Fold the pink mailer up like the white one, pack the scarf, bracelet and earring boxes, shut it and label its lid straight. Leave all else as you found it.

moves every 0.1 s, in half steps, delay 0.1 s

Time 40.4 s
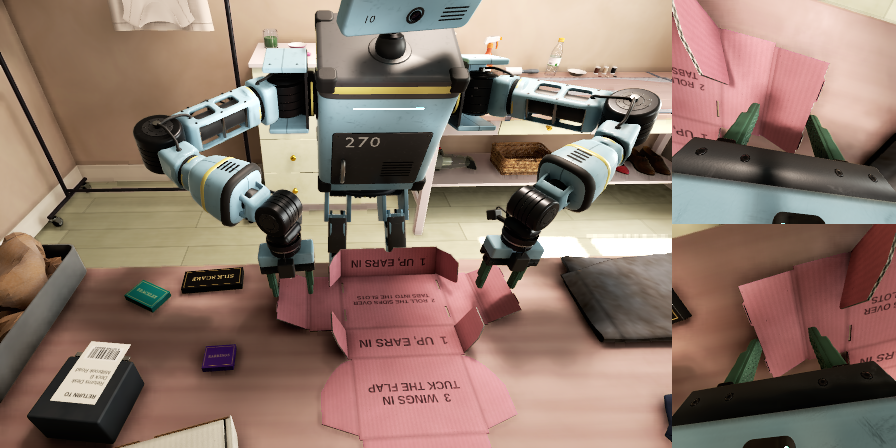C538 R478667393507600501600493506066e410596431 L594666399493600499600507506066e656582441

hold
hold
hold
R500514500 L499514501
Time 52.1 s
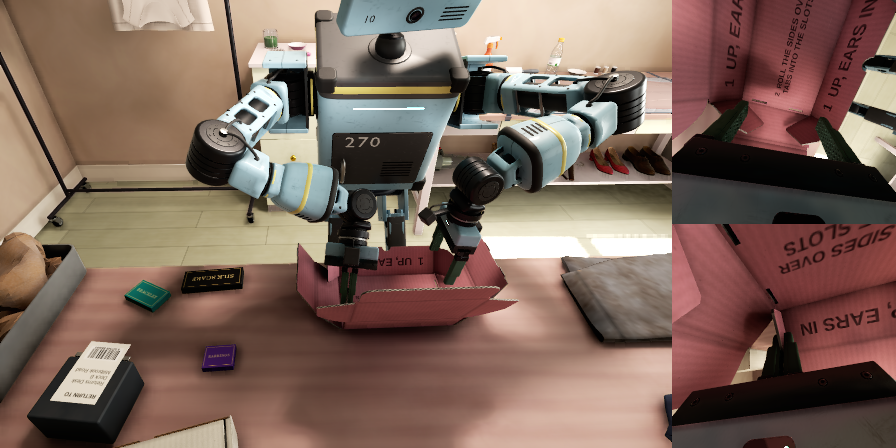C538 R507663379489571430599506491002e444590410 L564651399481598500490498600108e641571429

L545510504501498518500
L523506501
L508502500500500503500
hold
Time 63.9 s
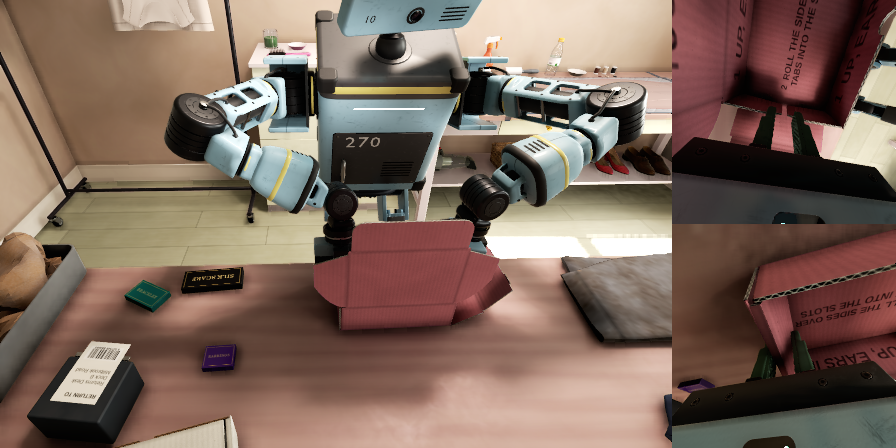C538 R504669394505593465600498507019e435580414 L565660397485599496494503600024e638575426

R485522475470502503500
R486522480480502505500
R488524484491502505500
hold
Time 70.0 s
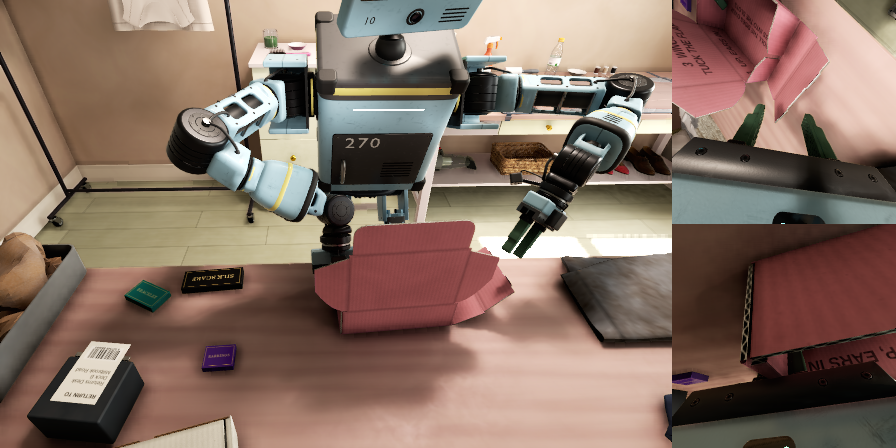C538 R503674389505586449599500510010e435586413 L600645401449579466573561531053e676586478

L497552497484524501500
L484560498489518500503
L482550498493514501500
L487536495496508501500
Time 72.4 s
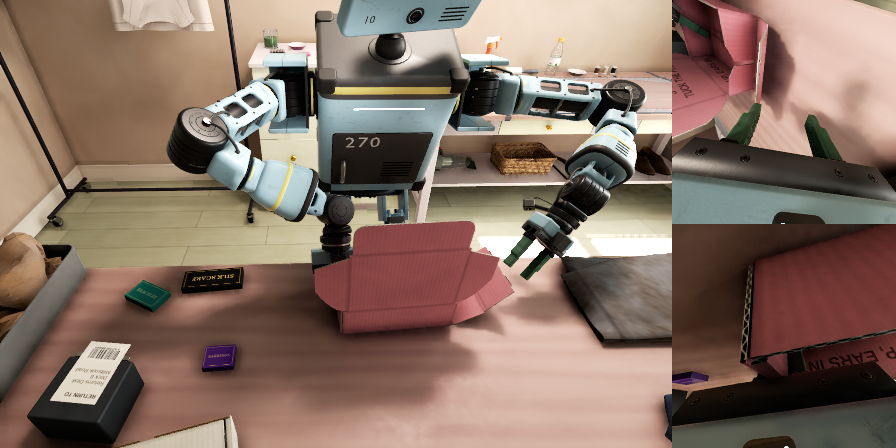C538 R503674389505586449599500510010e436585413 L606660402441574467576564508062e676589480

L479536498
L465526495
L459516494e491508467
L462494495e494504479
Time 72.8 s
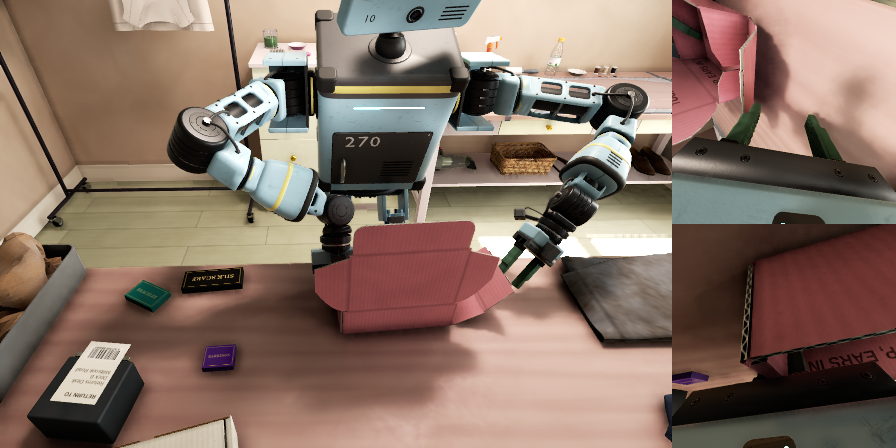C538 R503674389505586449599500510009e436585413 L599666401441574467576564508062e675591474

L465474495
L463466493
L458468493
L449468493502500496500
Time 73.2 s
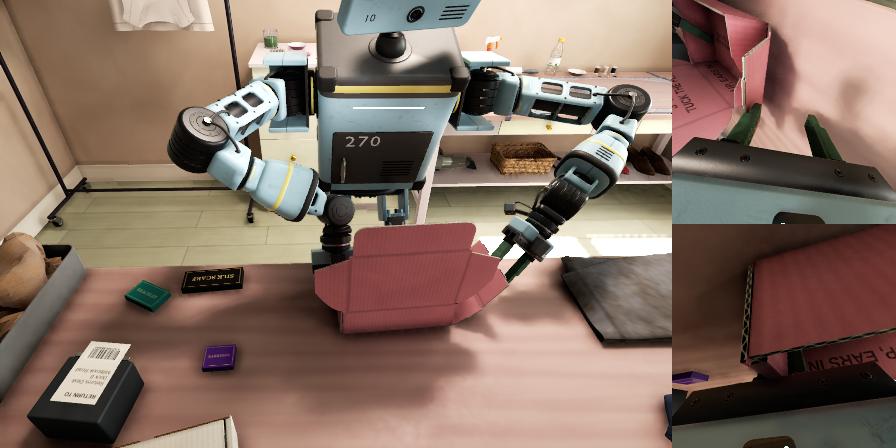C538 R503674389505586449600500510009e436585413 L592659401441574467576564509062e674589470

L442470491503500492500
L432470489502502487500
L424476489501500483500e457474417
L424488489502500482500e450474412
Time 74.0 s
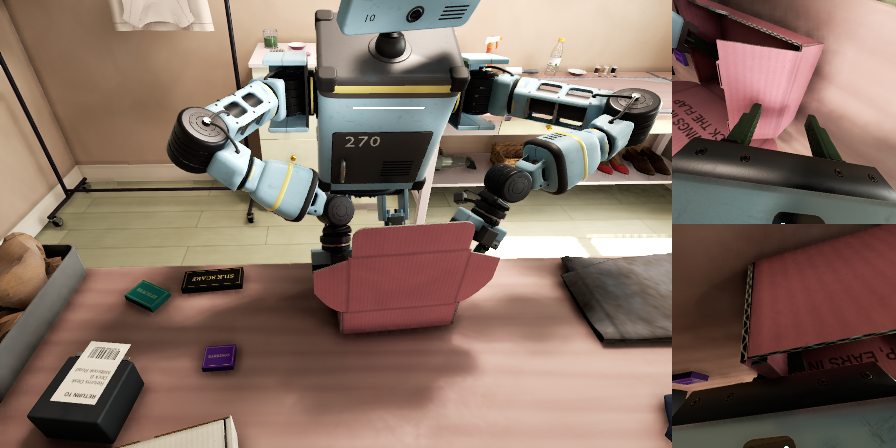C538 R503674388505586449599500510009e436585413 L564655397459586469588546510057e655583440

L475528496505500476492
L480530497505500470500
L487534498505500465500
L493534498505500462500e425484450
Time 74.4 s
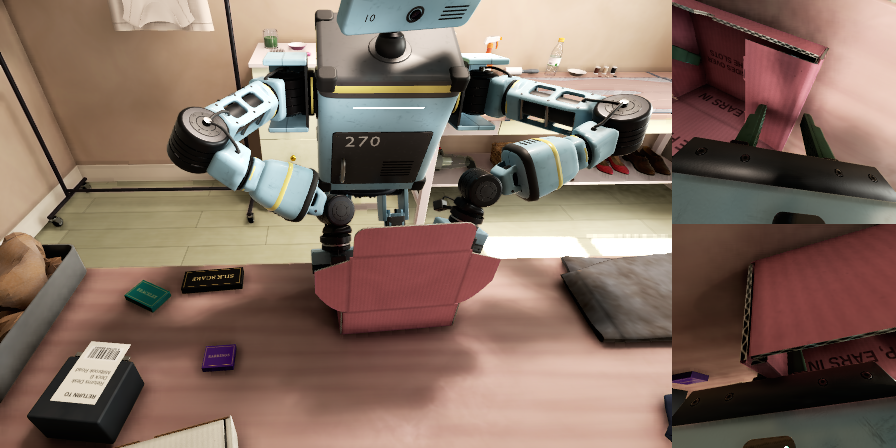C538 R503674388505586449600500510009e436585413 L559661397478593471596526511049e642582428

L499534499505500462491e425486455
L504534499505500462500e429492462
L507534499505500465497e429498468
L513530499505500465500
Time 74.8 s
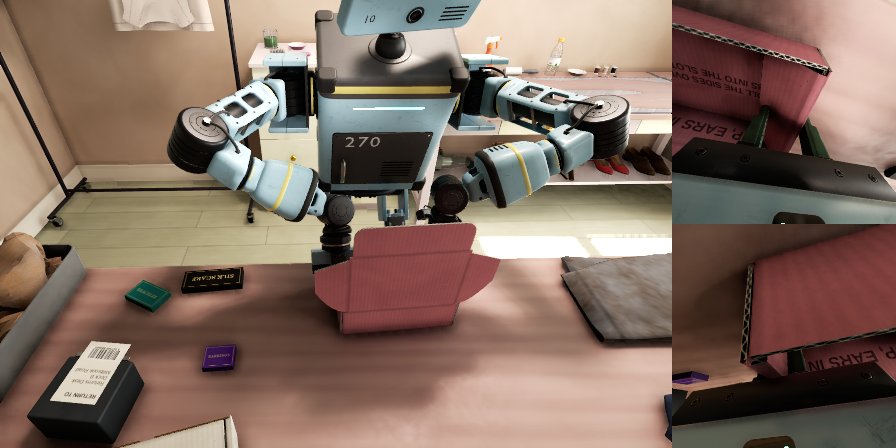C538 R503674388505586449600500510009e436585413 L560667397505596474599498512039e625579420

L517526501505500465483
L514520500
L508520500500500497490
L508522500500500506490
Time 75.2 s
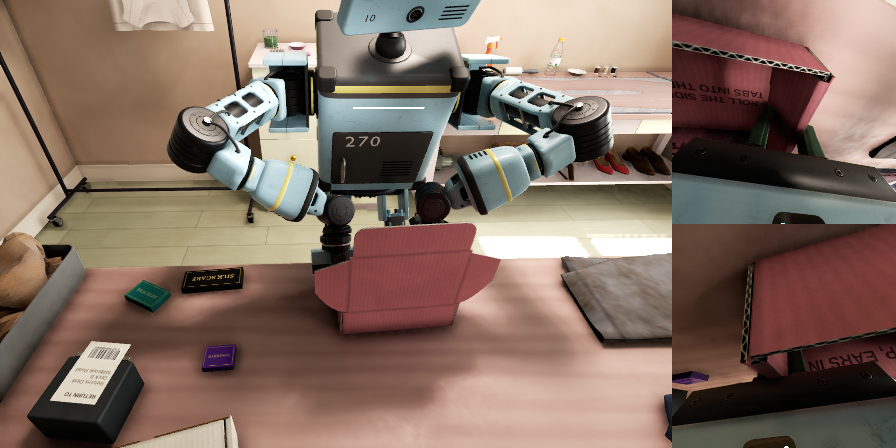C538 R503674388505586449600500510009e436585413 L562669397518595475598484511031e619579417

L511524500501500513490
L511526500501500516490
L513526499498498516490
L514524495488498508490
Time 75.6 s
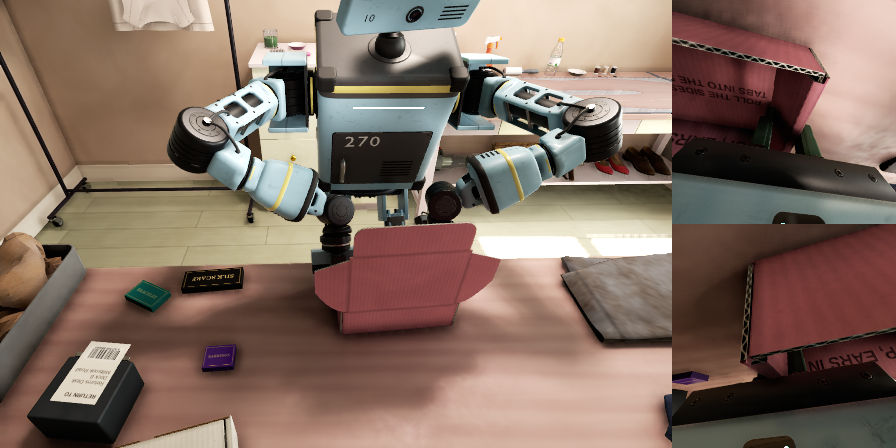C538 R503674388505586449600500510009e436585413 L561669397504596473599499511024e628581420

L517524486476498498490
L516524479471498492490
L516524474471498492490
L516524476479498492500
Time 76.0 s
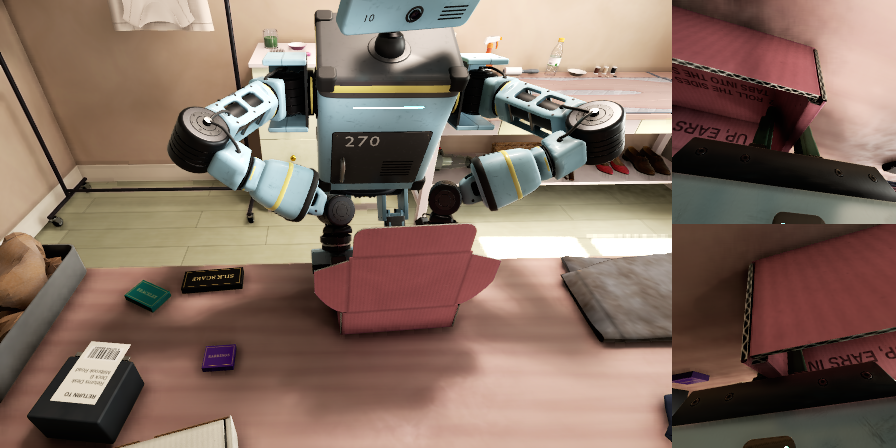C538 R503674388504586449600500509010e436585413 L562669396502589454599503510024e628583421

L516524482490496493500
hold
hold
L514516489497496494500
L511508495
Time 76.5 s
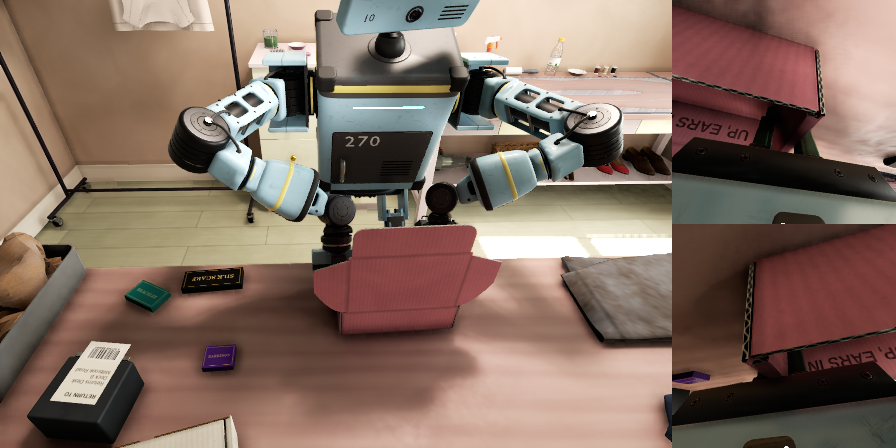C538 R503674388504586449600500509010e436585413 L562669395502587451600503509023e628584420

L511502498
L511496500
hold
L509498497
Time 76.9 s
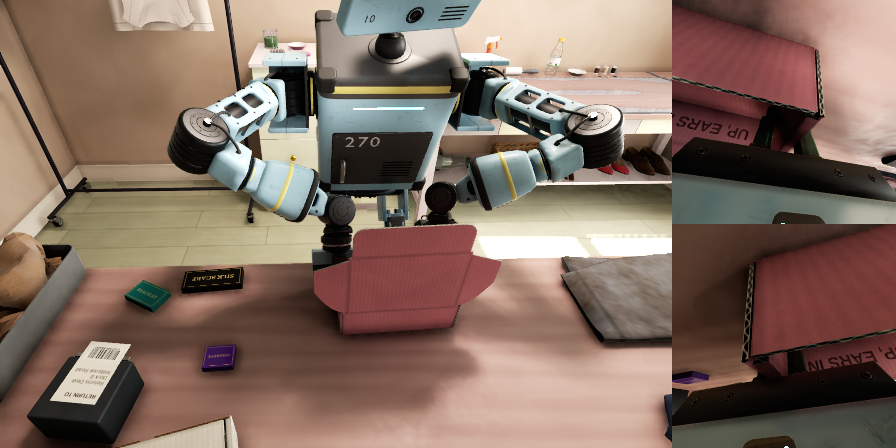C538 R504674388505586449600499509010e436585413 L562669396503587450599502510022e628583420

hold
hold
L509502497500498494490
hold
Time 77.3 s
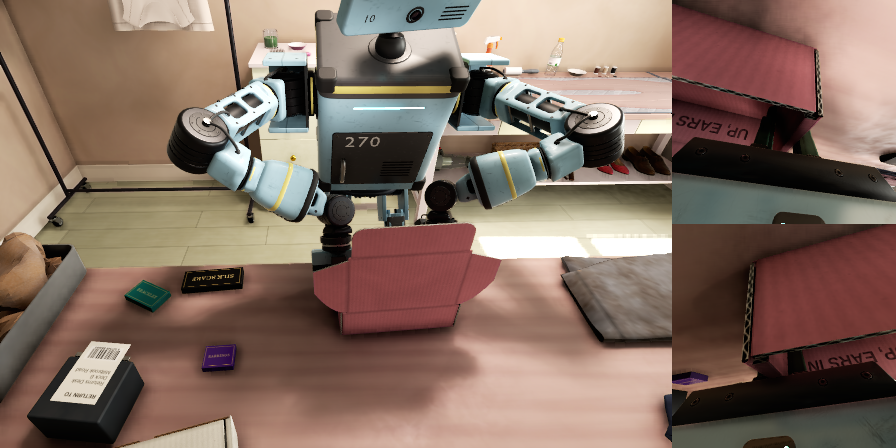C538 R504674388506586449600499510010e436585413 L562668396504587450599502510021e628583420

hold
hold
hold
hold
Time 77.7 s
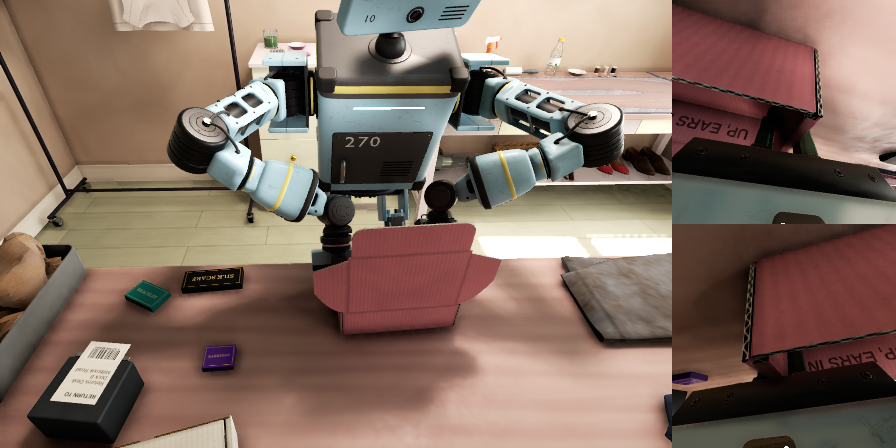C538 R504674388506586449600499510010e436585413 L562668396504586450599501510021e628583420

L504502496502500490510
L504506493502502484515
L503514486502502479500e458494485
L502520482502500479500e454498483
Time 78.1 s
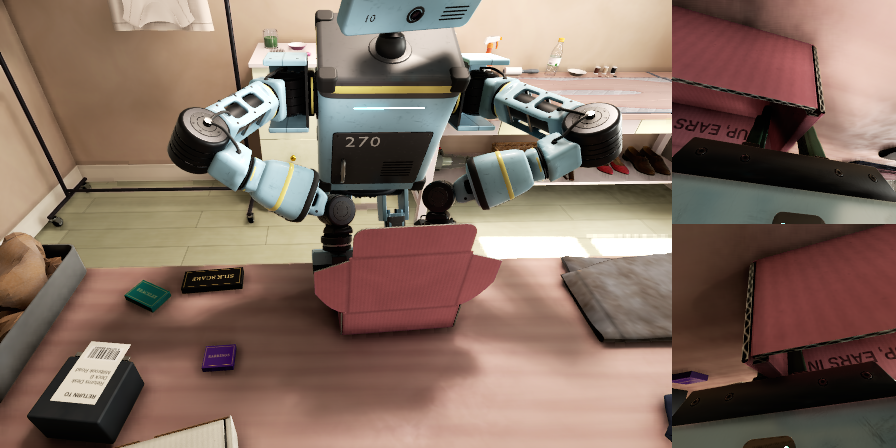C538 R504674388505586449600500509010e436585413 L563669395509586451599495509036e623582418

L502518484502500487500
L502514490502500496491
L504508493501500501500
L507506496500498506475
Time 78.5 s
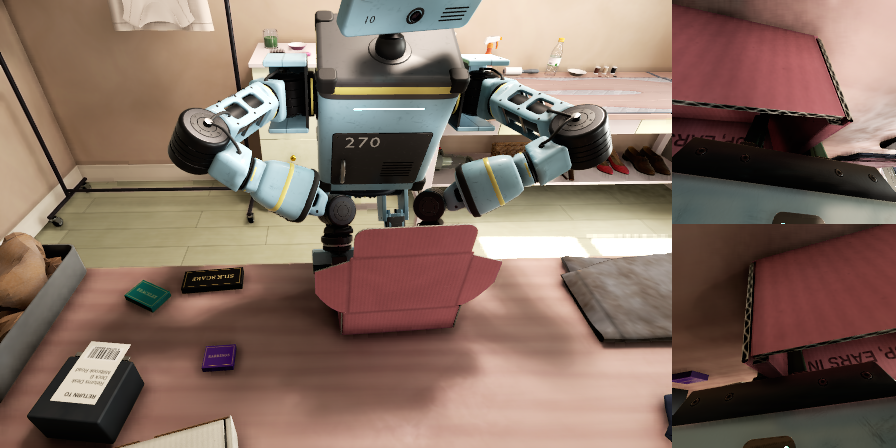C538 R504674388505586449600500509010e436586413 L563672393515586451599487509032e620583417

L509506497498498510500
L506506497500498514490
L503506497500498514493
L503504497498498510494
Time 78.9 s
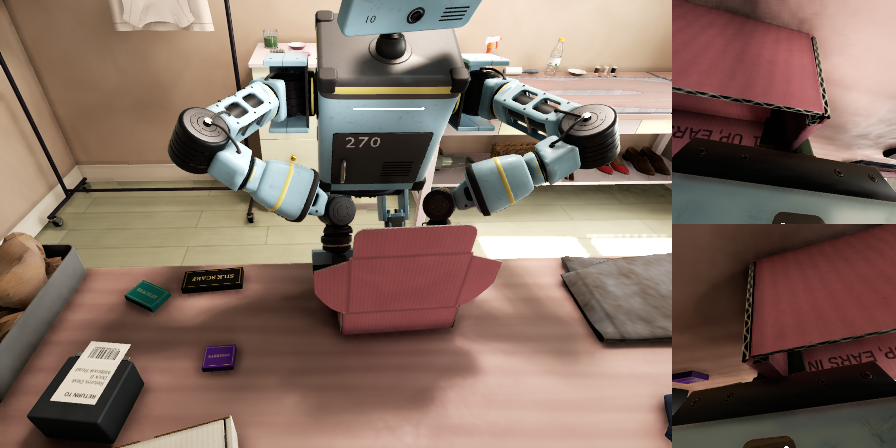C538 R503674388505586449600500509010e436586413 L564672392506587451600498509014e627584420

L501500499500500506486
hold
hold
L503500497500500503500
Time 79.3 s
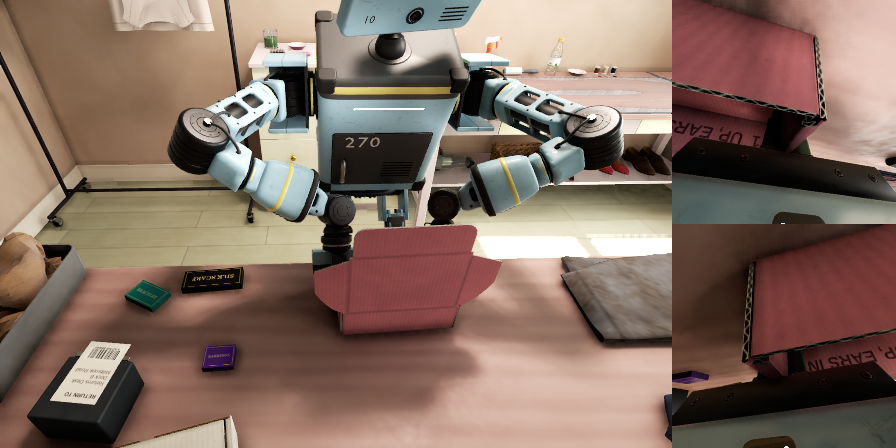C538 R503674388505586449600500509009e436586413 L564672392504587450600500509009e628584420

L503500497499500501508
L503504492496500501500
L503510483493500498500
L503516486
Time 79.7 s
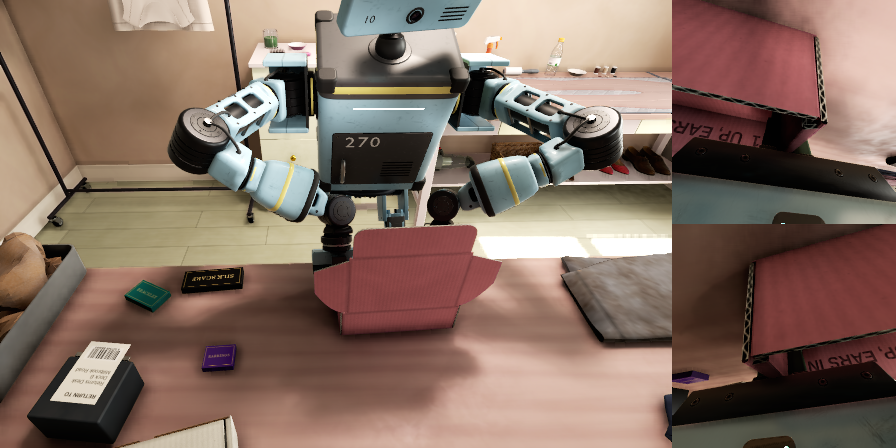C538 R503674388504586449600500509010e436586413 L564672391505585448600500509010e627585420

L505522490
L504530493
L504534493
L504534493
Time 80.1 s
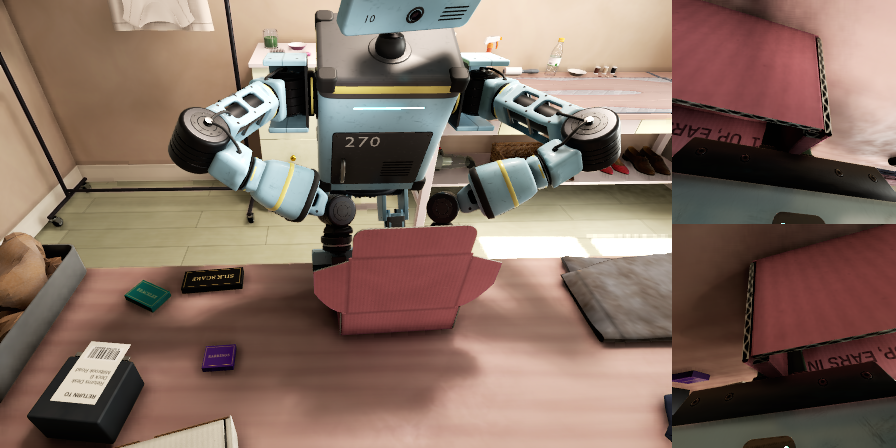C538 R503674388504586449600500509010e436586413 L564673391505586449600500509010e627586420

L505534490
L505532490
hold
hold
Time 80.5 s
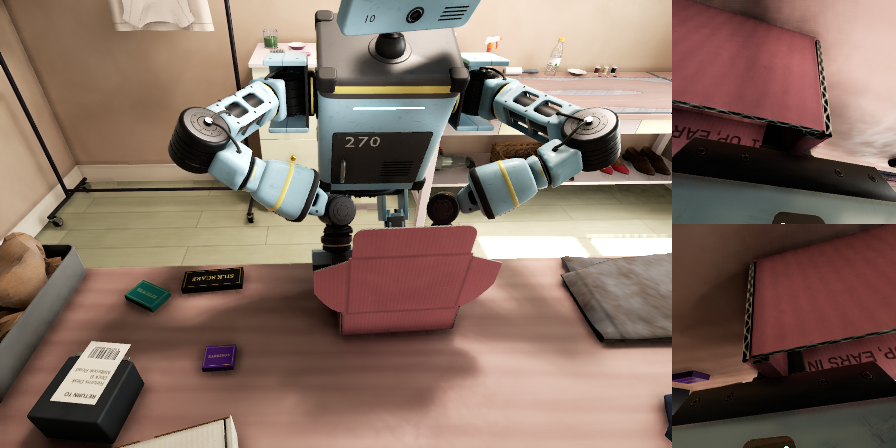C538 R503674388504586449600500509010e436586413 L564674391505587450600500509009e627586420

R499506499496496498512 L505516490492498500512
R499498499497498500514 L505498490494498500514
R499478501503498500500 L504478493499500501500
R499456501510498499505e491454508 L500456500507500502504
R500430506520498501500 L497428511518500502500
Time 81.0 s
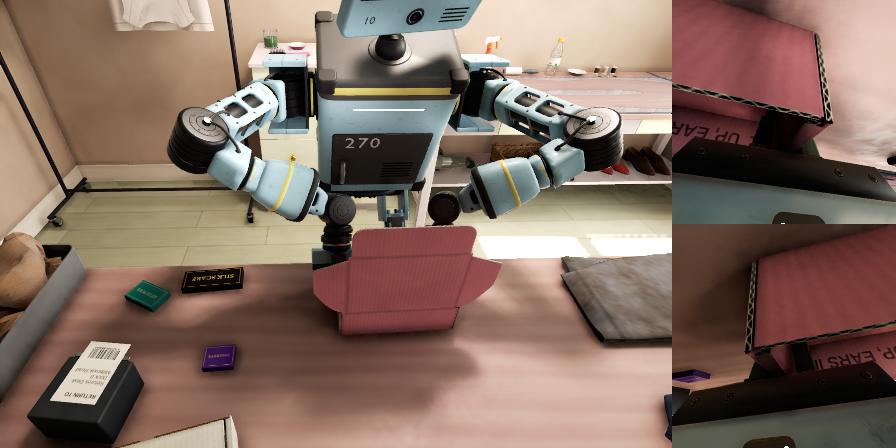C538 R503671388504587451600500509028e435581414 L565670391505587452600500509027e629582421

R497416511527502502506 L498414516525498504500e518430519
R478426515527512499500 L507420516525486509500e525442523
R456450517523526495507 L512432513524472516500e533460526
R426480520517540492500 L519452512519456523500
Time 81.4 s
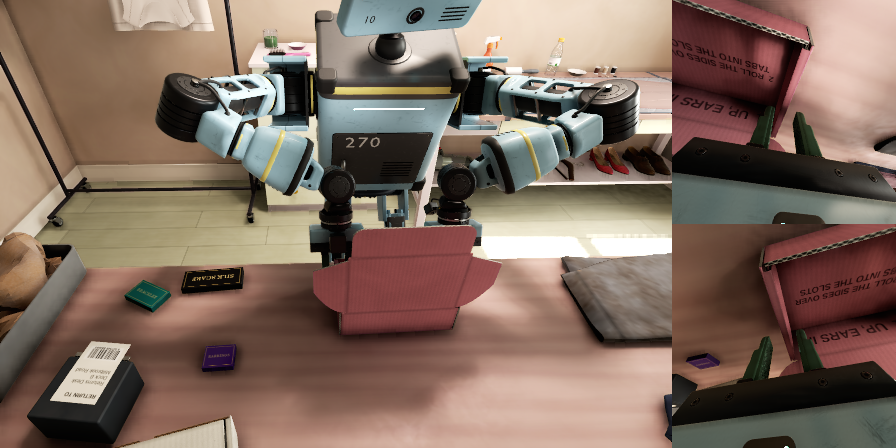C538 R500655391502595468600499503040e429568419 L565653394503595468598503517028e635570426

R407500521513550493508 L525466509516444526503
R399512524511556495500 L529474511516438526500
R399510524510558493508e423516561 L531472509516434526500
R399508524510556490500e421528571 L529472511518436525500
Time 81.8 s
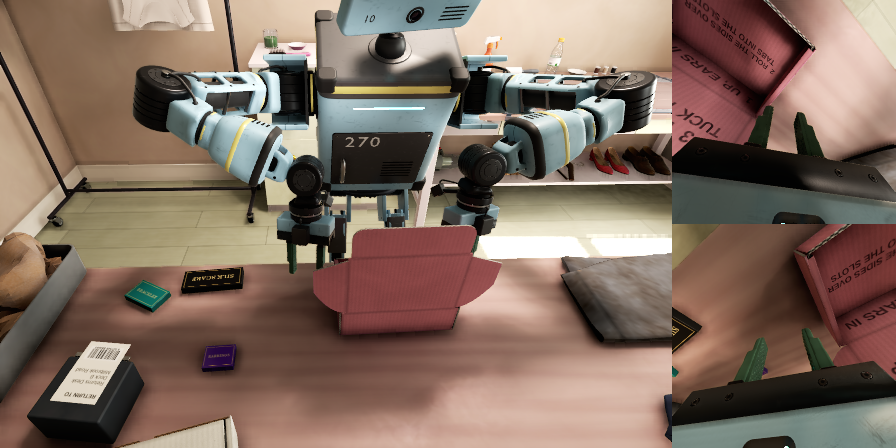C538 R480654396497597477593495464056e412571431 L571645396494598480580517557031e646570433

R399508524510556490507e423540578 L529472511518436525500
R399508524510556493500 L528472509519436523500
R399510524510556493508e466518540 L529474511522436523500e537502537
R402508524510556493500e451530582 L531472509523438522500e533498538
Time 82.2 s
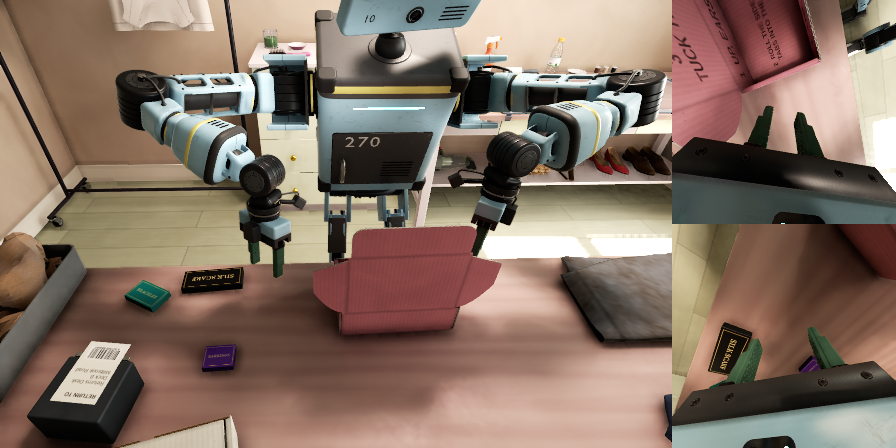C538 R458656401495599487569494428071e397577448 L577639399484598488539517590031e655571442

R402506524509556492508e452550592 L528474509525438521500
R399510527512556492500 L527476511526438519500
R403506522509554492503 L525468504526438519500
R422508519509544495500 L524472499529438519500
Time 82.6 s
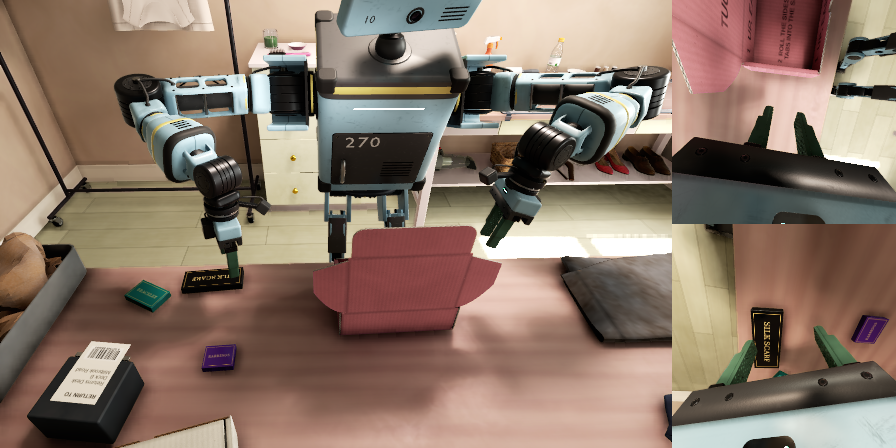C538 R436657406498600496533497405084e388586468 L584632401472596496491502600031e662572450

R446504512506530497500 L521470494531438518500
R472502505504516499500 L517470486532438517500
L510470482533442515500e503496506
R500502500500500500500 L508468476535442517500e500492503
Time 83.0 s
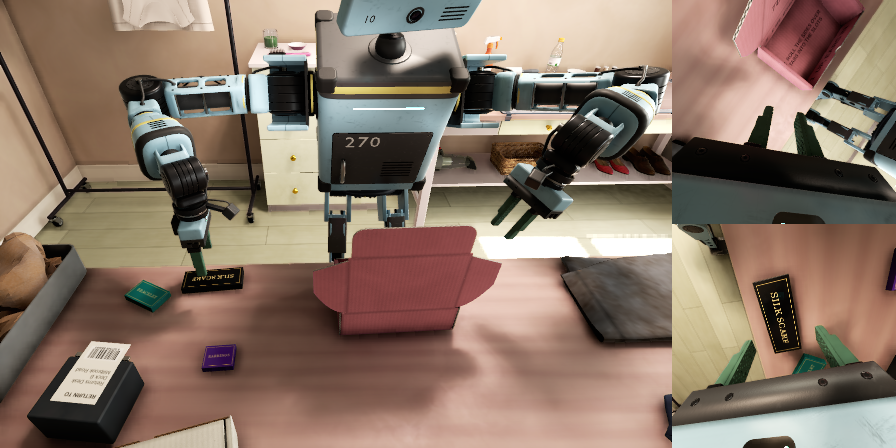C538 R426658409500600501513501401084e387588473 L588625399459591501448476582031e664572454

L507468472535440517500e499492501
L505470473536442515500
L505468473539444515500
L507468472541444517500
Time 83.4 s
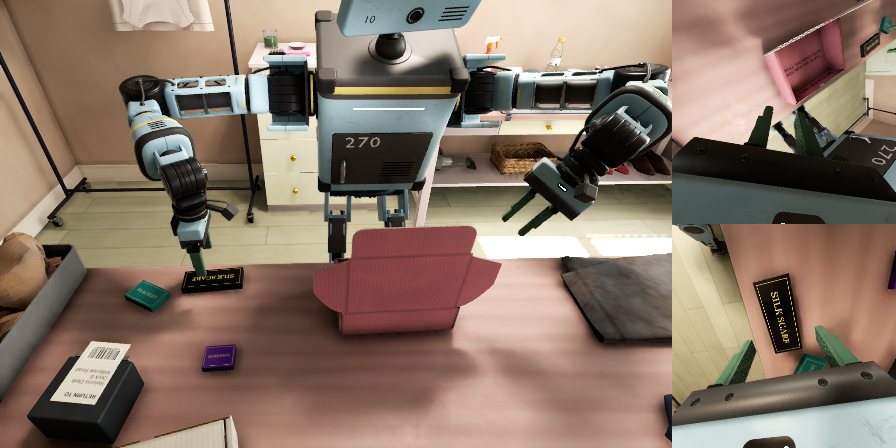C538 R426658409500600500513500401084e387588473 L589618393447584505424450542031e664571453

L507468472542446515500
L504470475542446515500
L496474476543448517500e495492494
L491478476546448517500
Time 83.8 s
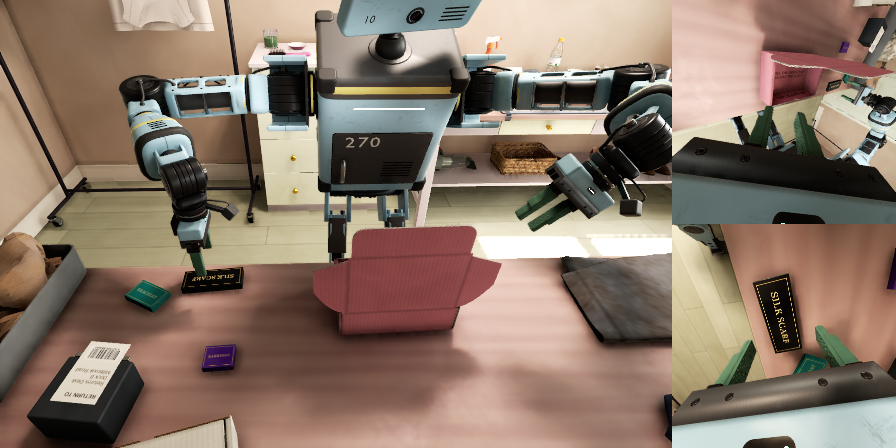C538 R426658409500600500514500401084e387588473 L590611387434575506425435490031e663570452

L484484477548450516500
L477492478549452517500
L470492479549454517500
L464496479550454519500
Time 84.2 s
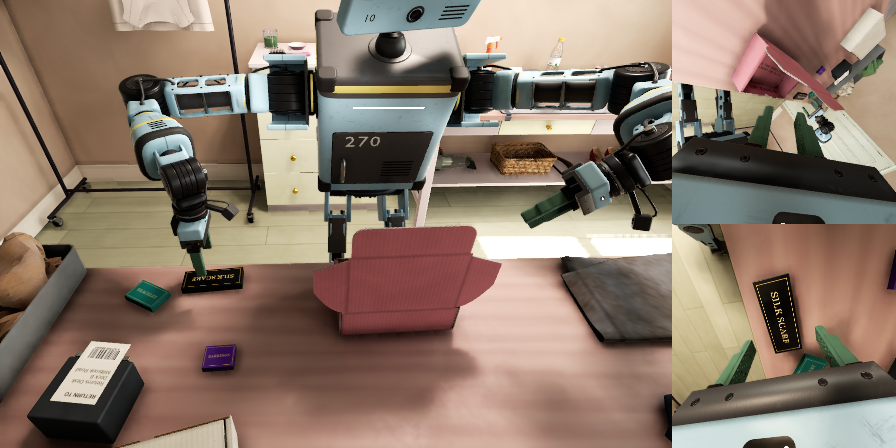C538 R426658409500600500514500401084e387588473 L586608382423564504446439441031e661570450

L462498480552456520500
L461498479555456520500e489502486
L461498479555458520500e489500486
L461498482553460521500e492504488
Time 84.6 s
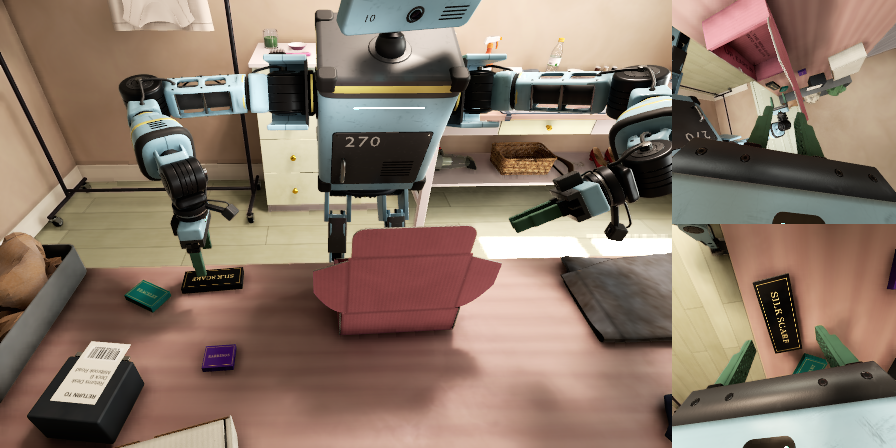C538 R426658409500600500513500401084e387588473 L578607378414551500480465409031e659571446

L461498482553464521500e489504486
L471502484543472517500
L481498488528480512500
L490498495515490508500
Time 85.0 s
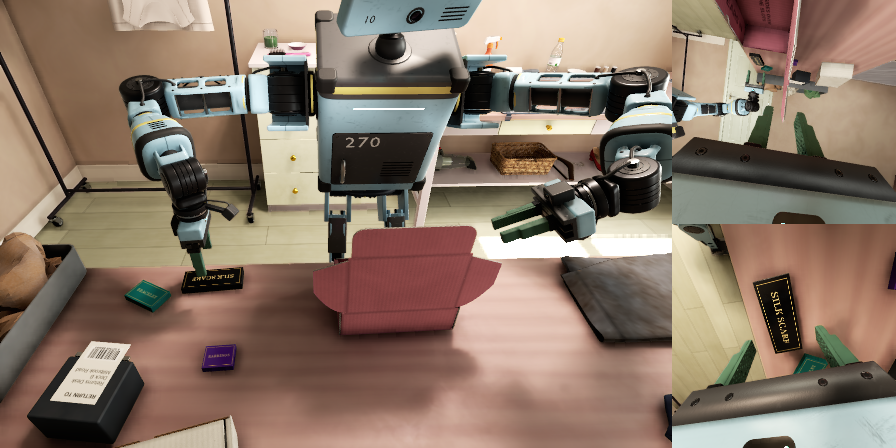C538 R426658409500600500514500401084e387588473 L570607374408539494506498400031e657572444

L494500500507496504500
hold
hold
hold
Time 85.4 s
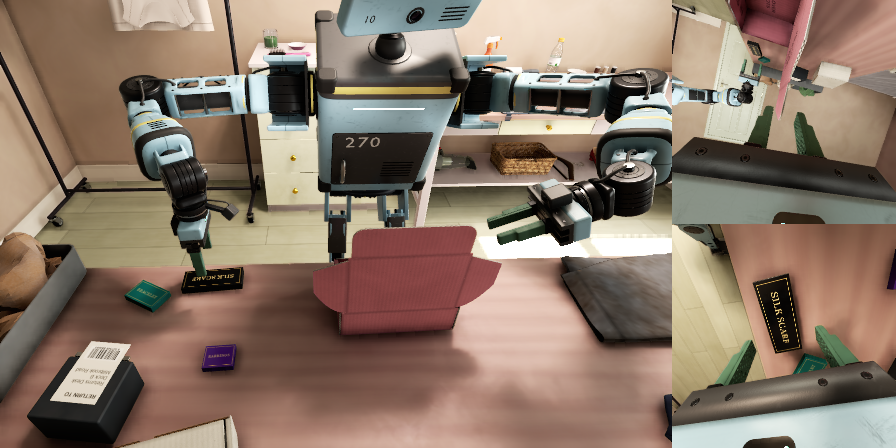C538 R426658409500600500514500401084e387588473 L569607374407537493509503400031e657572444

hold
hold
L501500501
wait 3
R504534502500500500497
R508568506
R507572507500502500497
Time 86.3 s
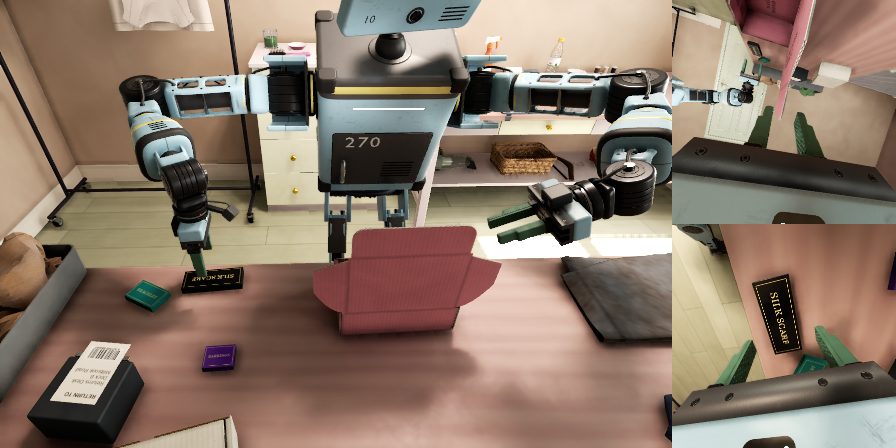C538 R427663409500600501514501401081e387589471 L569607374407537492509503400031e657572444

R504560504
R503550503499500501496
R501540501
R500522500
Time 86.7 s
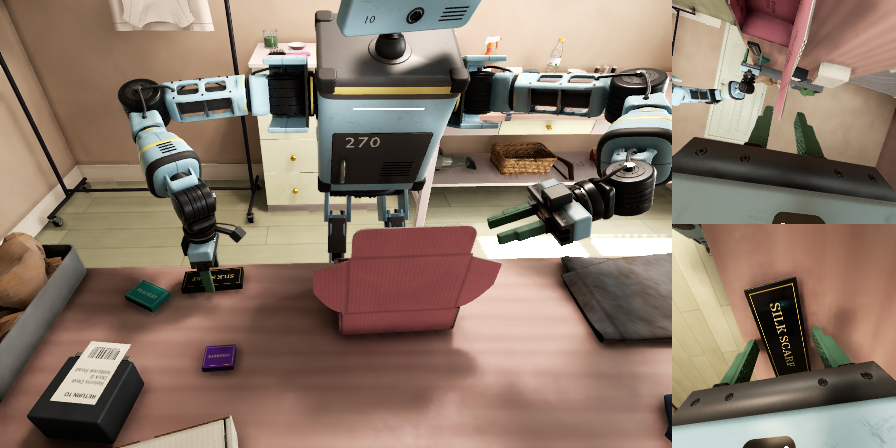C538 R428676410500600500513500401074e388590467 L569607374407537492509503400031e657572444

hold
hold
R499504499499500499496
hold
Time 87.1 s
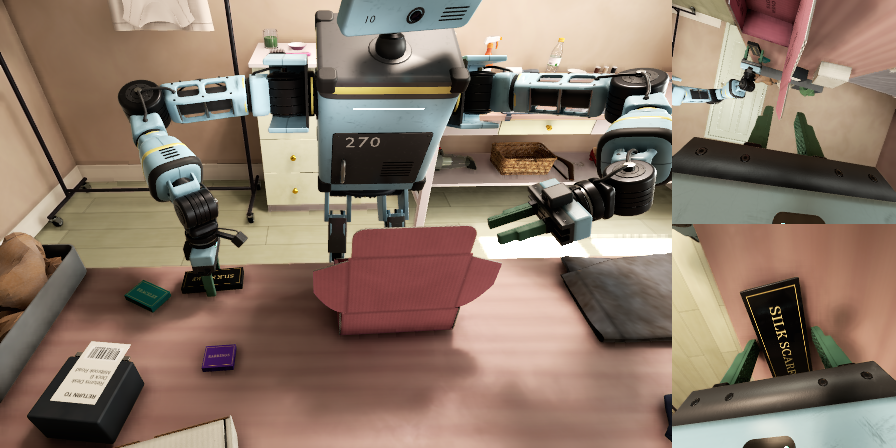C538 R428677411500600501513501401071e388590467 L569607374407537493509503400031e657572444

R499502496497500500496
hold
R500502494497500500496
hold
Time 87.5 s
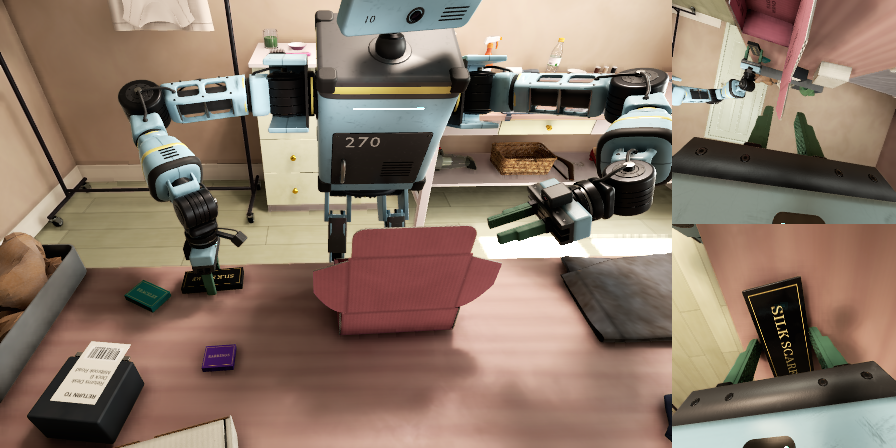C538 R428677411500600501513501401065e388590467 L569607374407537493509503400031e657572444

R499502496497500500496
hold
R500502497497500500496
hold
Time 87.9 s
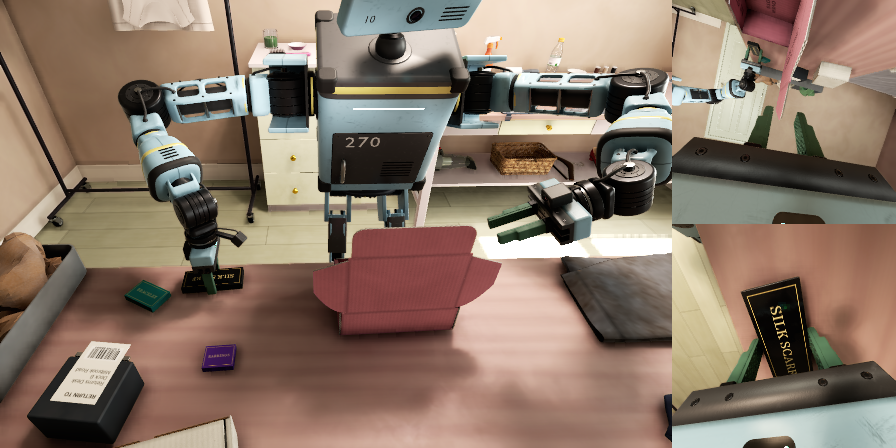C538 R428677411500600501513501401059e388590467 L569607374407537493509503400031e657572444

R499502496497500500496
hold
R499498496
R499470496
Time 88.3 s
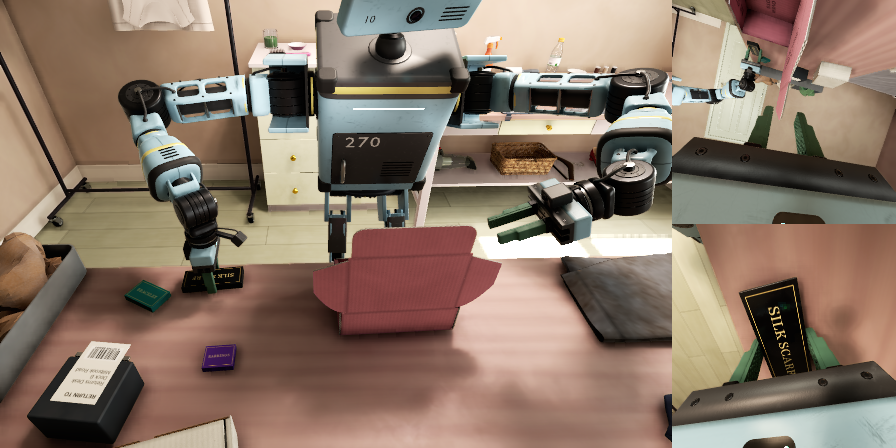C538 R428677410500600501513501401057e388590467 L569607374407537492509503400031e657572444

R500438497500500500496
R500426500
R501432501
R501458501
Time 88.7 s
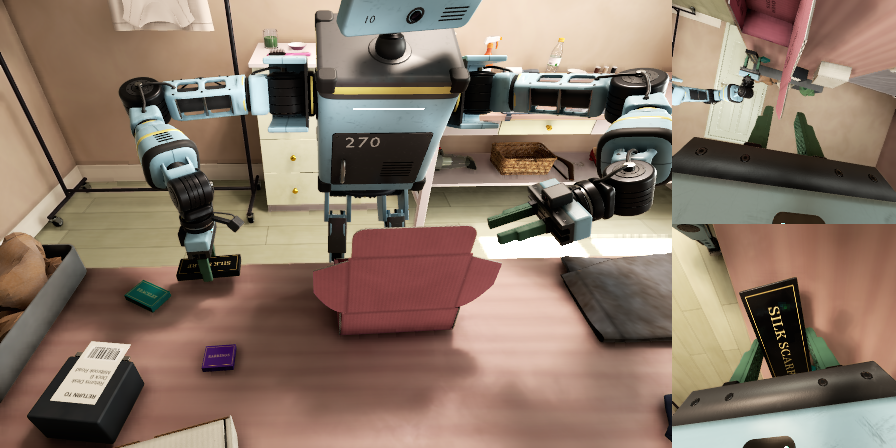C538 R428663410500600500513500401057e387589472 L569607374407537493509503400031e657572444

R500482500500500500500
hold
hold
hold
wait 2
